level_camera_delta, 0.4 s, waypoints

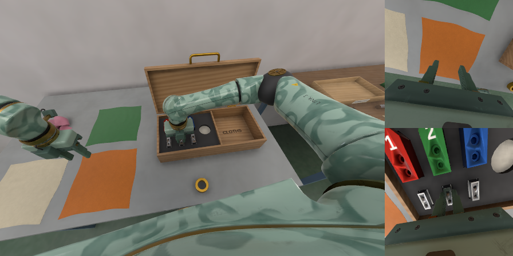R -52 512 299, 0 100 0, 99 0 16, 16. L -401 423 184, 0 100 0, 99 0 15, 49. Base. Head -14 54. Camera 594, 0 81 58, 100 0 0

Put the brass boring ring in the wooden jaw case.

R501501500500500500516 B500500500
